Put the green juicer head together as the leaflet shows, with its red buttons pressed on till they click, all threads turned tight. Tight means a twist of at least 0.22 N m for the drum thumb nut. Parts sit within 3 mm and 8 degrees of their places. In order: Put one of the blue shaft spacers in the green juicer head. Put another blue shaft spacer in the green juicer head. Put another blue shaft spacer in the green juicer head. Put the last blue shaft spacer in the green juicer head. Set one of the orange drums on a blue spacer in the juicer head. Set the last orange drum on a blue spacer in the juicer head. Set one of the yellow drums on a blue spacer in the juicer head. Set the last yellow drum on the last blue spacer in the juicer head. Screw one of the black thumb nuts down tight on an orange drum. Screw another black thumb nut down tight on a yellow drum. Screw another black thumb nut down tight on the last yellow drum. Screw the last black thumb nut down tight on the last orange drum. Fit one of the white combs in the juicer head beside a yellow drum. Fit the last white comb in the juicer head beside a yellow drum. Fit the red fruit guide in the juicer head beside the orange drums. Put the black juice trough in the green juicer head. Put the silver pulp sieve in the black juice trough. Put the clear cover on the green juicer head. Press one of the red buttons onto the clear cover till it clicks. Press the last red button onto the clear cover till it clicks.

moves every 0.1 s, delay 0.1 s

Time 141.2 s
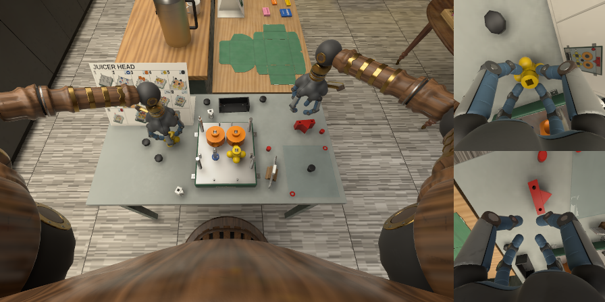C564 R586687400500600500415500447045t500468679i533500678m500532679r467500679e642596314 L432705371500600500467500594043t500530679i532500678m500468679r469500679e356588315 E500564

Lt500495500i496500500r505500500
Lt500495500i496500500m500505500r506500500
Lt500495500i496500500m500505500r506500500
Lt500499500i496500500m500505500r501500499
Li496500500m500500499
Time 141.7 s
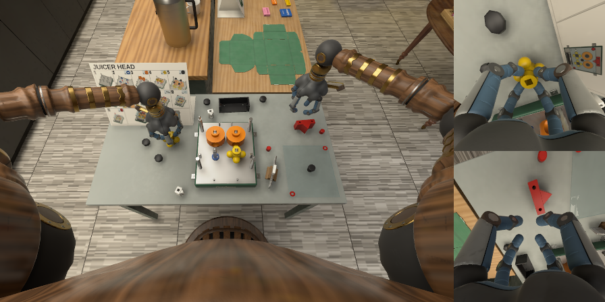C564 R586687400500600500415500447045t500468679i533500678m500532679r467500679e642596314 L432704371500600500467500594034t500526679i527500679m500473679r473500679e356588315 E500564

Lt500494497i494500497m499508496r509501496
Lt500484492i482500490m500520489r522500489
Lt500480490i476500486m500526486r528500485
Lt500482490
Lr525501486
hold
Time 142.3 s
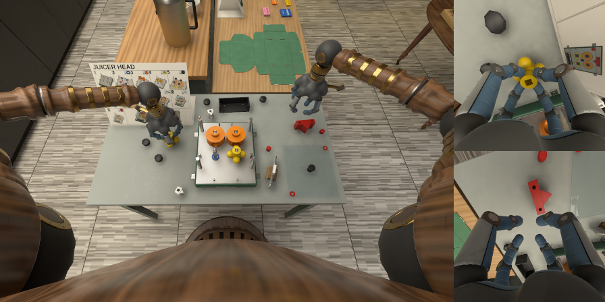C564 R586687400500600500415500447045t500468679i533500678m500532679r467500679e642596313 L432705371500600500467500594030t500523678i526500678m501474678r476499678e356588315 E500564

hold
L500494499
L500486499
L500476499
L501469498
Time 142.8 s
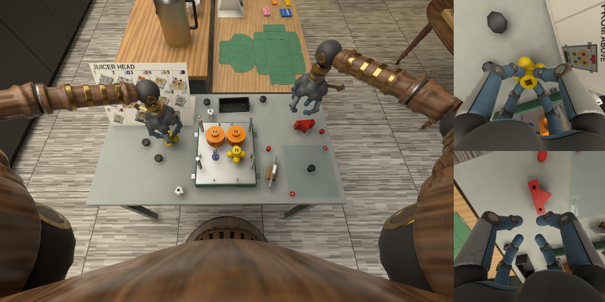C564 R586687400500600499415500447045t500468679i533500678m500532679r467500679e642596313 L432699371500600501467499594030t500523678i526500678m501474678r476499678e355585315 E500564

L510466494500499500500t500481489i474500484m499528483r528501484
L521466489t500478488i470500482m499532481r531501482e504483510
L535469483499498500500t500476486i468500480m499535478r533501479
L545472478
L550475475500498500500
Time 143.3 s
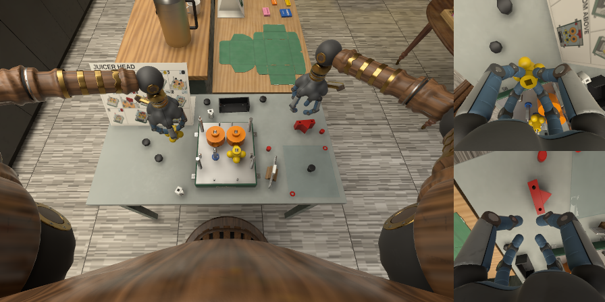C564 R586687400500600499415500447045t500468679i533500678m500532679r467500679e642596314 L449680363500600500464499593029t500523678i525500677m501474678r478499678e358578320 E500564

L550476475500497500500
L550476475e529498528
L549477475499498500500
L548480476500497500500
L545485477
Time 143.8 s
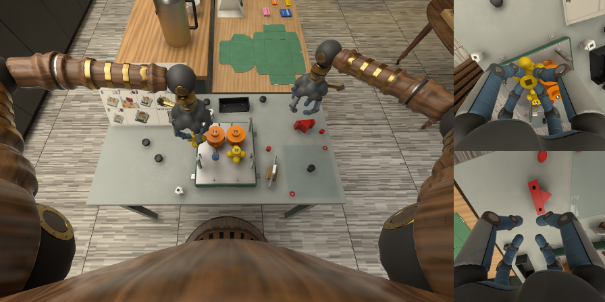C564 R586687400500600499415500447045t500468679i533500678m500532679r467500679e642596314 L474669351499600501460499592029t500523678i525500677m501474678r478499678e374578335 E500564

L536493481499499499500
L527502485499499499500
L515508491
L504509496
L499505499
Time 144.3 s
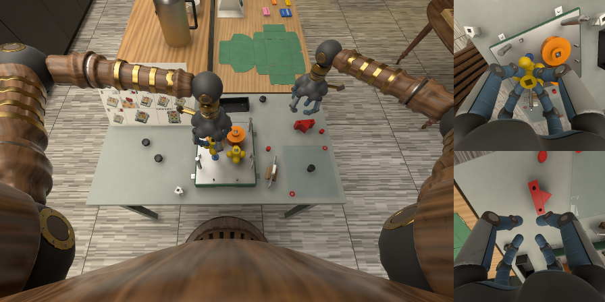C564 R586687400500600499415500448045t500468679i533500678m500532679r467500679e641596313 L487670344499600500459500591029t500523678i525500677m501474678r478499678e384583341 E500564

Lt500476485i468499480m498535478r531502480
hold
hold
L499501499500498500500
L498504499500497500500
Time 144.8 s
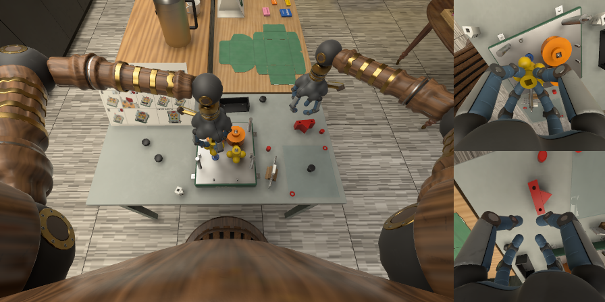C564 R586687400500600500415500447045t500468679i533500678m500532679r467500679e641596313 L487671344500600500457500591029t500523678i525500677m500475678r477500678e385583341 E500564

L498507499500498500500
L499508499e501503500
L499509499e501503500
L499509499e501503500
L499509499r531500481
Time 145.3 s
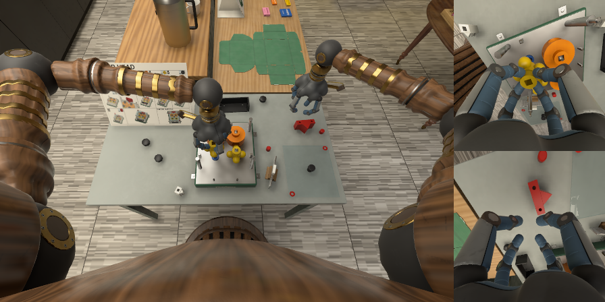C564 R586687400500600500415500447045t500468679i533500678m500532679r467500679e641596313 L487676344500600500456500590029t500523678i525500677m500475678r477500678e385585340 E500564

L499510499
L498514499
L498517499
L498519499
L499520499
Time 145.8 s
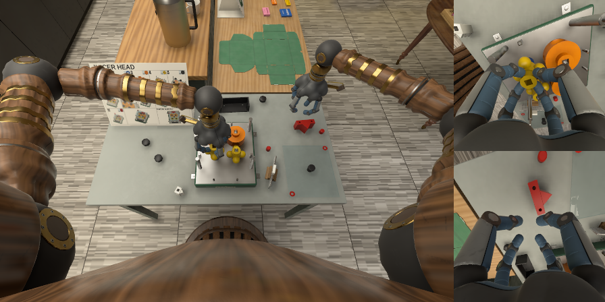C564 R586687400500600500415500447045t500468679i533500678m500532679r467500679e641596313 L487686345500600500456500590029t500523678i525500677m500474678r477500678e385590339 E500564

L499516499
L499512498
L498509499
L498506499
L499502499
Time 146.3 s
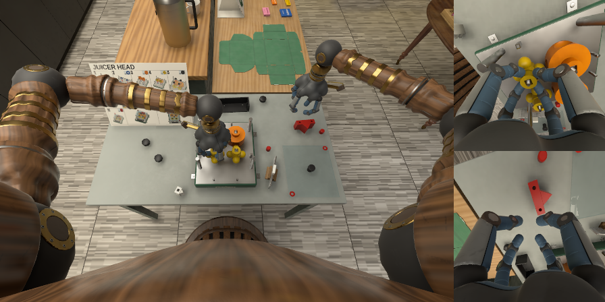C564 R586687400500600500415500447045t500468679i533500678m500532679r467500679e641596313 L487691344500600500456500590029t500523678i525500677m500474678r477500678e386594338 E500564

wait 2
L499501499t500487493i483499491m499519490r517499491
Lt500500499i499500500m500501500r501500500
Lt500501500i501500500m500499500r499500500
L499499499t500501500i501500500m500499500r499500500
L499495499t500501500i501500500m500498500r499500500
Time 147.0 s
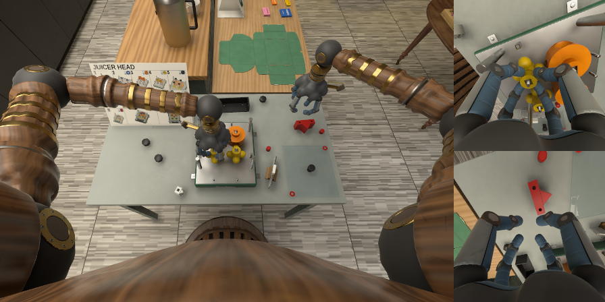C564 R586687400500600500415500447045t500468679i533500678m500532679r467500679e641596314 L487691345500600500456500590034t500525679i528500678m500472679r475500679e386594338 E500564

L499491498t500502499i502500499m500498499r498500499
L499485498t500507500i506500500m500494500r493500500
L499482499i506500500m500495500r492500500
L499488500i504500501m500497501r494500501
L500496499i500500501r498500500
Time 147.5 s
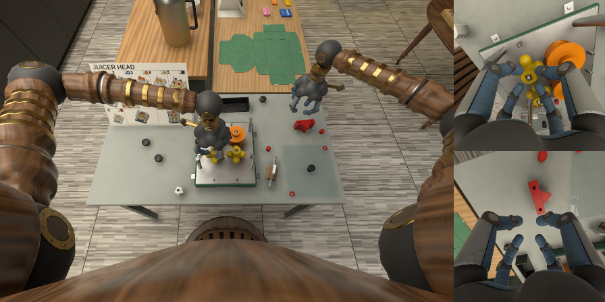C564 R586687400500600500415500448045t500468679i533500678m500532679r467500679e642596313 L487685345500600500456500590045t500532679i533500678m500467679r468500679e386591339 E500564

hold
L499499499i499500500
hold
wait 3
L498500499
hold
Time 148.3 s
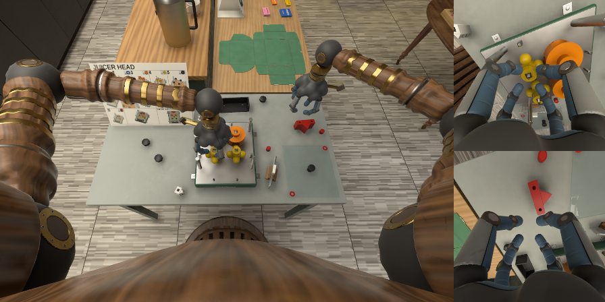C564 R586687400500600500415500447045t500468679i533500678m500532679r467500679e641596313 L487685345500600500456500590046t500533679i532500679m500467679r468500679e385591339 E500564

hold
hold
R492500505500497500500t500499500i501500500m500501500r499500500 L496491499500497500500
R485502512500494500500 L490483499500493500500
R476506520500490500500 L477483500500485500500e478492489
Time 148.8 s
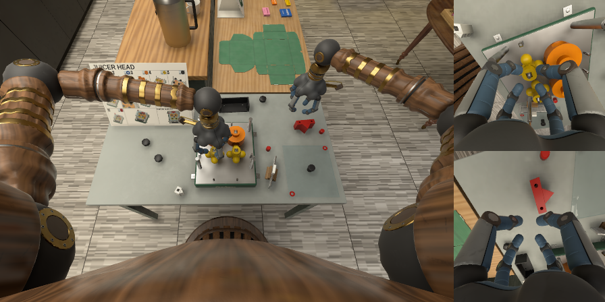C564 R582689404500600499418499442047t500467679i533500678m500533679r466500679e638597317 L483680345500600500449500586046t500533679i532500679m500467679r468500679e383589338 E500564

R469510526501487500500m500501500 L464489500500475500500e467497479
R461513533501485500500 L453502501500467499500e458509465
R457515538501483500500 L447514500500463500500e456516457
R456516539501482499500 L445520501500461500500e460518454
R458516537502482500500 L446522501500461500500
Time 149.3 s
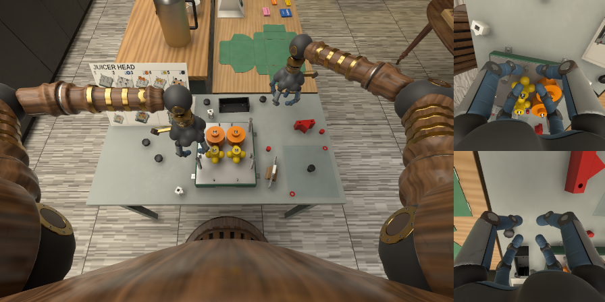C564 R561697424500600499441499420047t500467679i534500678m500534679r466500679e615598335 L457685345501600500406501535046t500533679i532500679m500467679r468500679e361594318 E500564

R464515531502485500500 L446523500500461501500
R473513524502489500500 L448523500500462501500
R483510516501492500500 L449523500500463501500
R491508509501495500500 L452522500501464501500
R497504503 L459519500501470501500
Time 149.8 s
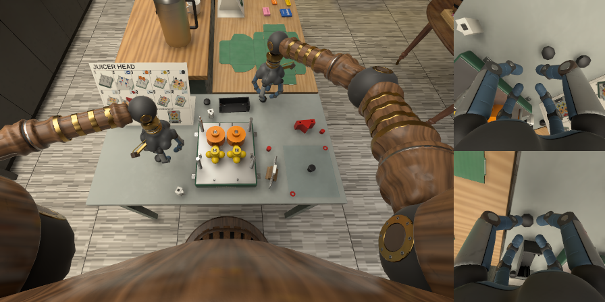C564 R550703434500600499455499411047t500467679i534500678m500534679r466500679e594601345 L431697346500600500405500470046t500533679i532500679m500467679r468500679e347604288 E500564

R500501500 L468516500500477501500
L480513500500484501500
L489510500500491501500
L495505500
L499501500501499500500
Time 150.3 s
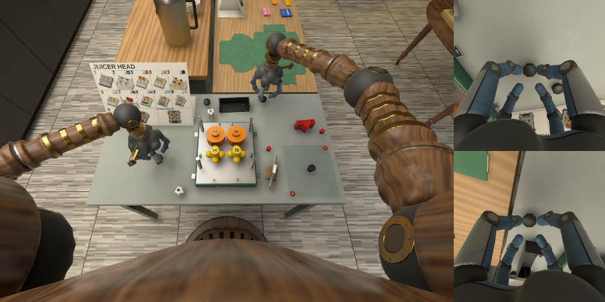C564 R549704434500600500455500411047t500467679i534500678m500534679r466500679e594601345 L420704346500600500416500446046t500533679i532500679m500467679r468500679e345609278 E500564

L501499499
hold
hold
hold
R502499499 L502499499
L503499499
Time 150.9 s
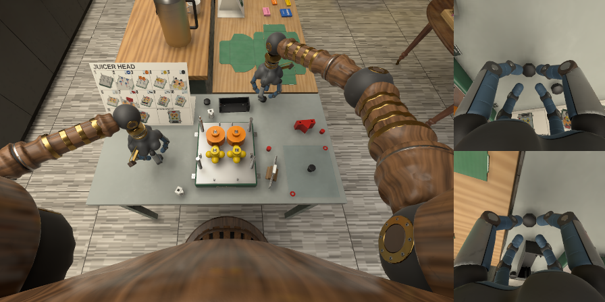C564 R549704434500600500455500411047t500467679i534500678m500534679r466500679e594601345 L421704346500600501416500445046t500533679i532500679m500467679r468500679e345609278 E500564

R502499498
hold
hold
hold
R501506499
R502513499e487504502
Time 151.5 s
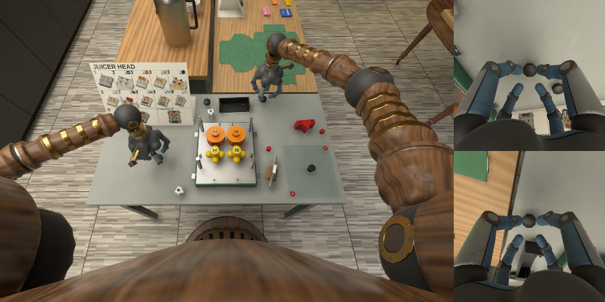C564 R550705434500600500455500411047t500467679i534500678m500534679r466500679e593601345 L421704347500600501416500445046t500533679i532500679m500467679r468500679e345610278 E500564

R502519499
R501521499
R501517498
R501509499
hold
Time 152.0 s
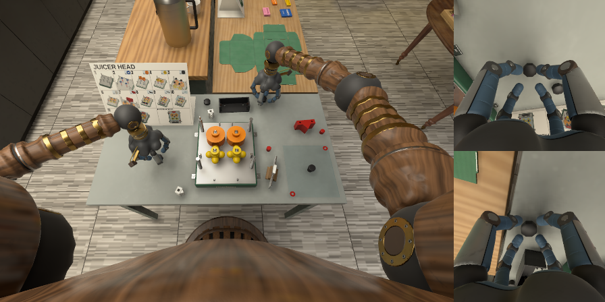C564 R550714434500600500455499411047t500467679i534500678m500534679r466500679e588605344 L421704346500600500416500445046t500533679i532500679m500467679r468500679e345610278 E500564

hold
hold
R501499499t500505500i496500500m500495500r505500500
hold
Rt500505500i496500500m500495500
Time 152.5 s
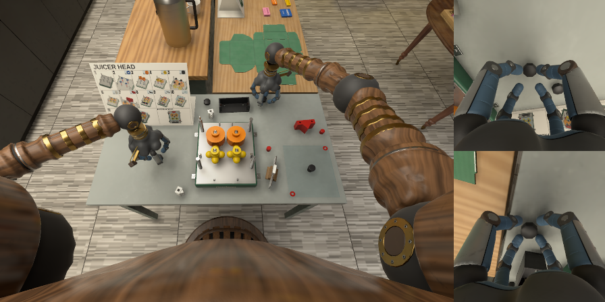C564 R550715435500600500455500411043t500469679i532500679m500532679r468500679e588606344 L421704347500600501416500445046t500533679i532500679m500467679r468500679e345610278 E500564

Rt500505500i496500500m500495500r505500500
Rt500505500i496500500m500495500r505500500
Rt500505500i496500500m500495500r505500500
Rt500499500i496500501m500500499r506500500
Rt500502499i499500500m500497499r502500499
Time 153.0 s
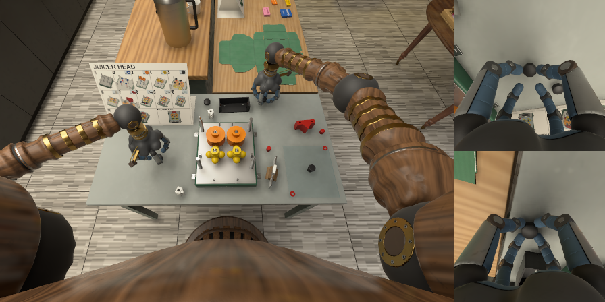C564 R550715435500600500455500411033t500475680i527500679m500527680r474500680e588606344 L421704347500600501416500445046t500533679i532500679m500467679r468500679e345610278 E500564

Rt500506496i493500496m500490495r508500495
Rt500512495i487500492m499484493r514500492
Rt500510496i488500494m499486494r513500494
hold
Rr512500494
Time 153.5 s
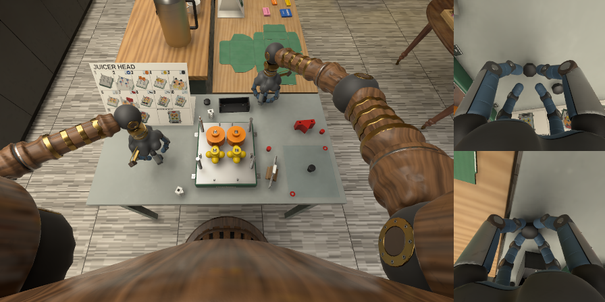C564 R550715435500600500455500411030t500476679i525500678m500526679r475500679e588606344 L421704346500600500416500445046t500533679i532500679m500467679r468500679e345610278 E500564

Rm500486494r513500494
Rt500509495i488499494m500486493
R501496498m499485493r513500493
R501490498t500510495i487500494r514500493
R501481499
R500472499i486500493
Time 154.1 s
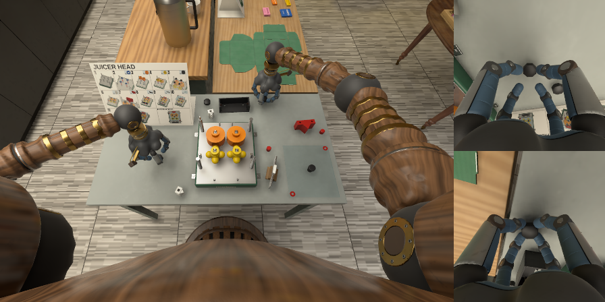C564 R550711434500600500455500411030t500476678i525500678m500526679r476500678e591604344 L421704346500600500416500445046t500533679i532500679m500467679r468500679e345610278 E500564

R498467494500498500500m499484492e514484503
R494466486500495500500t500511494i485500492m499483491r515500492e519483501
R487468475500492500500t500512494i484500492m499482491r517500491e521487498
R480470465500488500500e522489495
R477473458499485500500e520490495
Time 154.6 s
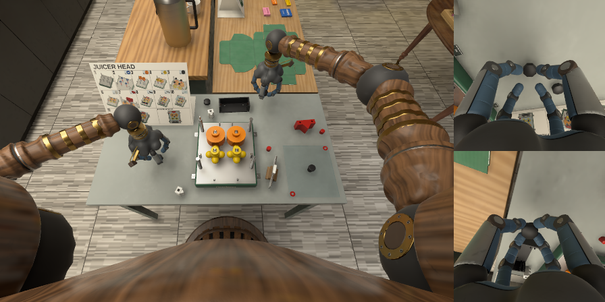C564 R545695427500600501463501407029t500476678i525500678m500525679r476500678e605595342 L421704346500600500416500445046t500533679i532500679m500467679r468500679e345610278 E500564

R476475456499484501500e516492496
R475476456499483501500e513491497
R475476456498483500500
R475476455498484500500
R474475455499484501500
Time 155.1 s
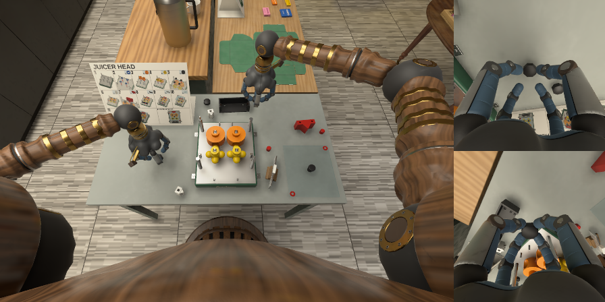C564 R532681403501600501494501400029t500476678i525500678m500525679r476500678e614590340 L421704347500600500416500445046t500533679i532500679m500467679r468500679e345610278 E500564

R474480454499483500500e501491502
R474487453498483500500e496493504
R473495454498483500500e493499504
R474504456499484500500e490505504
R478511462499486500500e489508504
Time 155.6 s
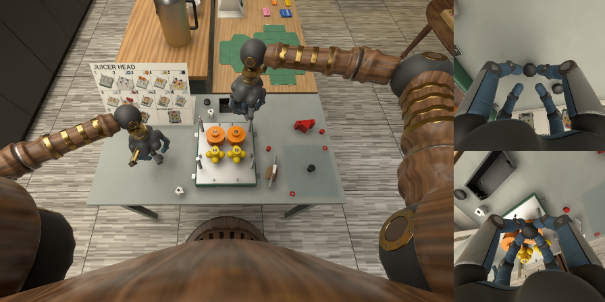C564 R517674379500600501525501403029t500476678i525500678m500525679r476500678e613588341 L421704347500600500416500445046t500533679i532500679m500467679r468500679e345610278 E500564

R484513471499489501500e491509502
R491513481499493501500
R496510490
R499507495
hold
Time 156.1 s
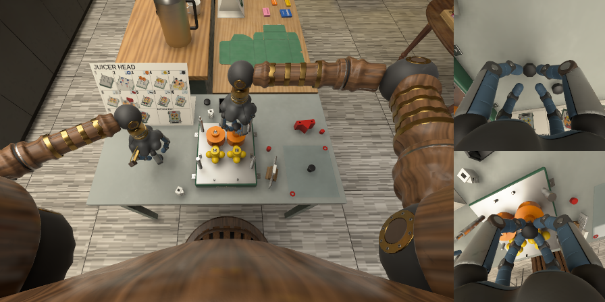C564 R511681367500600500539500408029t500476678i525500678m500525679r476500678e610592342 L421704347500600501416500445046t500533679i532500679m500467679r468500679e345610278 E500564

hold
hold
R501500499500499500500
R501502499
R501504499
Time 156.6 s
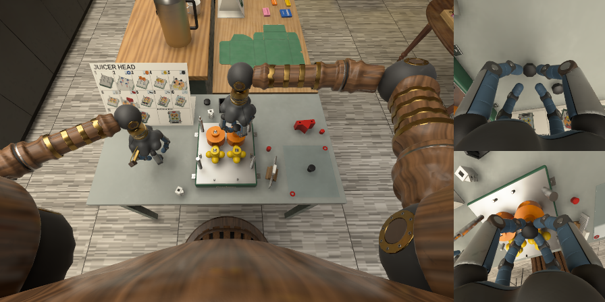C564 R511682367500600500539500408029t500476678i525500678m500525679r476500678e610592342 L421704347500600501416500445046t500533679i532500679m500467679r468500679e345610278 E500564

R501505499
R501505499
R501504499
R501504499
R501503499
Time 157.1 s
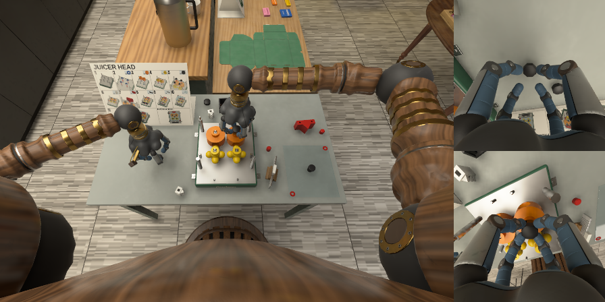C564 R511685367500600500539500408029t500476678i525500678m500525679r476500678e610593341 L421704347500600501416500445046t500533679i532500679m500467679r468500679e345610278 E500564

R501502499
hold
hold
R501500500500513500500
R501500500500527500500
R501500499500538500500
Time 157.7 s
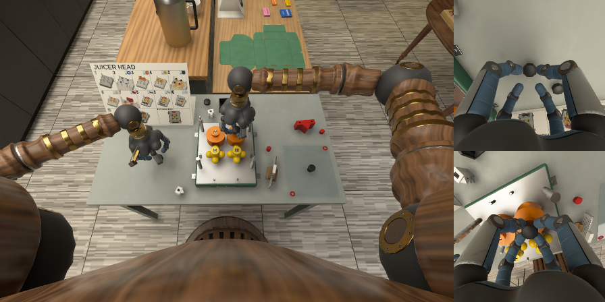C564 R511685367500600500526500404029t500476678i525500678m501525679r476500678e610597340 L421704347500600501416500445046t500533679i532500679m500467679r468500679e345610279 E500564

R502500499500546500500e501519492
R502500499501549500500
R501500499500550499500
R501500499500550500500
R501500499500550500500e496523489
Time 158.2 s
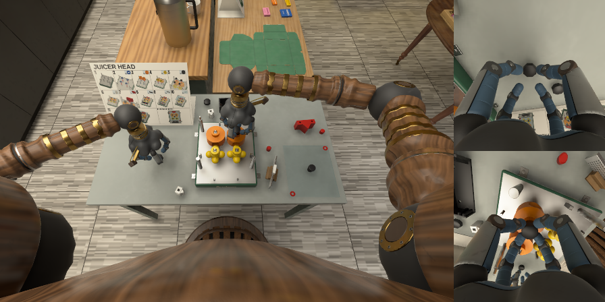C564 R511685367500600500441500419029t500476678i525500678m501525679r476500678e610609334 L421704347500600501416500445046t500533679i532500679m500467679r468500679e345610279 E500564

R501500499500550500500r516499492
R501500499500550499500
R501500498500551500500
R501500498500551500500e491526486
R501500499500552500500
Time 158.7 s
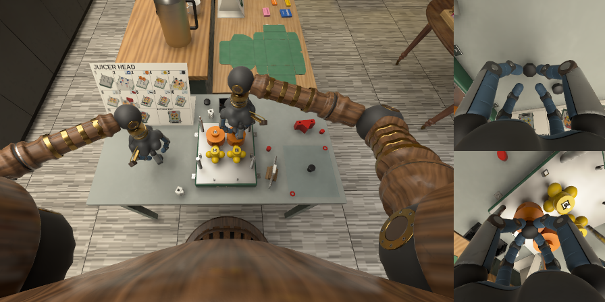C564 R511685367499600500400499503029t500476678i525500678m501525679r476500678e607623326 L421704347500600501416500445046t500533679i532500679m500467679r468500679e345610279 E500564

R500500499500552499500
R500500498500552499500e485527484
R500500499501553500500
R500500499501553500500e483526482
R500500499500553500500
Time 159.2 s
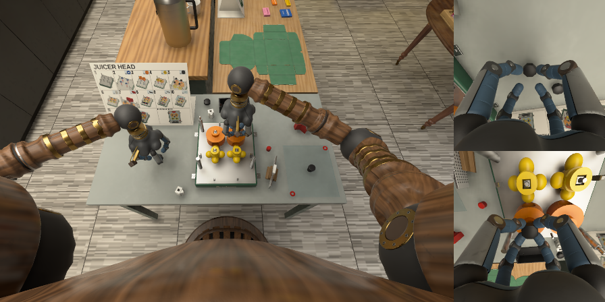C564 R511685367500600500450500587029t500476678i525500678m501525678r476500678e599639316 L421704347500600501416500445046t500533679i532500679m500467679r468500679e345610279 E500564

R500500499500554500500
R500500499501555500500e477523482
R500500499501555500500
R500500499500551500500e481515487
R500500499500548500500e491505496
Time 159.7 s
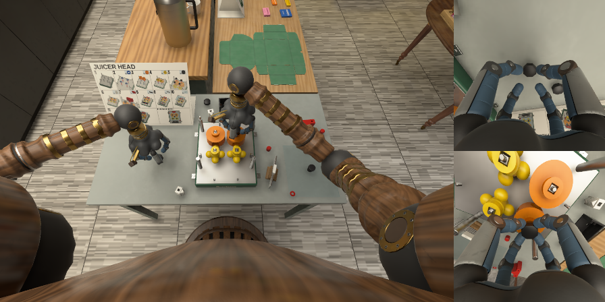C564 R511685367500600500550500587029t500476678i525500678m501525678r476500678e587651306 L421704347500600501416500445046t500533679i532500679m500467679r468500679e345610279 E500564

R500500500501546500500e497500501 L501499500
R500500500501546500500e499499502
R500500500501545500500e499499502
R500500500500538500500e500499502
R501500500500528500500e500499502
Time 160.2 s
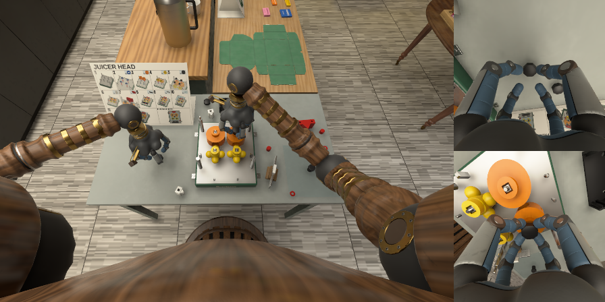C564 R510685367500600499599500512029t500476678i525500678m500525678r476500678e586651306 L421704347500600501416500445046t500533679i532500679m500467679r468500679e345610279 E500564

R501500500501515500500
hold
hold
R501500500500498500500t500510495i485500492m499485493r514499493
R501500500500495500500t500505498i493500497m499493497r507500497e505495505
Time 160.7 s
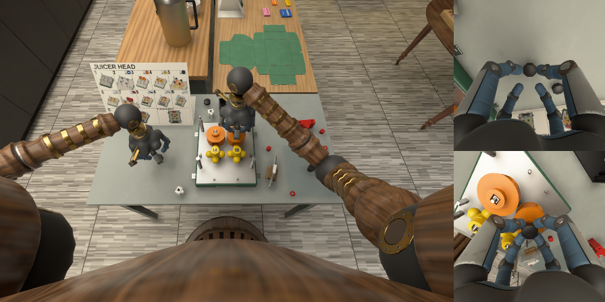C564 R511685367500600500600500499029t500476678i525500678m500525678r476500678e586651306 L421704347500600501416500445046t500533679i532500679m500467679r468500679e345610279 E500564

R501500500500488501500t500499500i501500500m501500500r500501500e515486513
R501500500500481501500m501501500r499501500e525475523
R501500500500474500500t500498500i502499500m501501500r499500500e526471525
R501500499500468500500t500498500i502499500m501501500r499500500
R501499499500464501500t500496499i504500500m501503499r497501499e516480516
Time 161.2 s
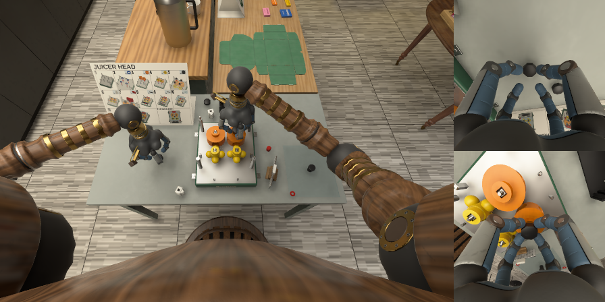C564 R510686367501600500593499538035t500473679i527500678m500528679r472499679e596641315 L421704347500600500416500445046t500533679i532500679m500467679r468500679e345610279 E500564

R501499499500456501500t500494500i504500500m501505499r496501499
R502499499500449500500t500496500r496502499e516472520
R501499499500447500500i502500501m500502500
R501499499499447501500e513470519
R501499499499448501500r500500501
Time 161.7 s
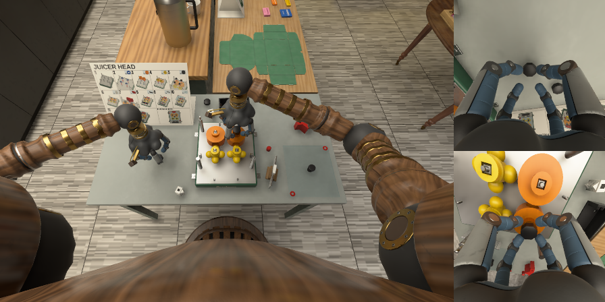C564 R510686367501600501533499594044t500468679i531500679m500532678r468500678e605626325 L421704347500600501416500445046t500533679i532500679m500467679r468500679e345610279 E500564

R502498499500449500500
R501499499500449500500e507472517
R501499499499450500500
R501499499499453500500
R501499499500457500500
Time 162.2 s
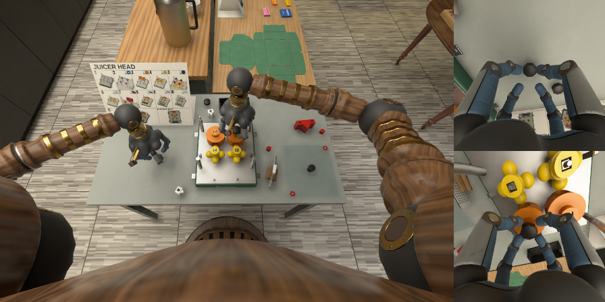C564 R511686367501600500440500580044t500468679i531500679m500532678r468500679e609612333 L421704347500600501416500445046t500533679i532500679m500467679r468500679e345610279 E500564

R501499499500459501500e501487507
R501499499499457501500
R501499499500454500500
R501499499500452500500
R501499499500452500500e499476511
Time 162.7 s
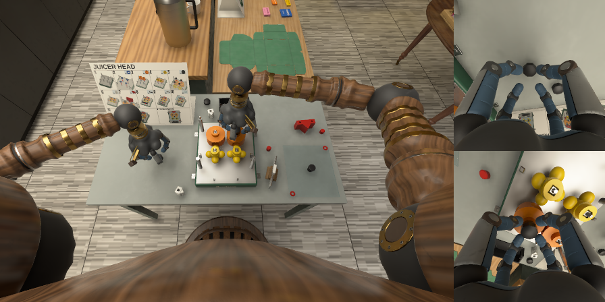C564 R510685367500600500400500498044t500468679i531500679m500532678r468500679e610602338 L421704347500600501416500445046t500533679i532500679m500467679r468500679e345610279 E500564

R501499499500452500500
R501499499500452500500
R501499499500452500500e497480509
R501499499500451500500
R501499499500451500500
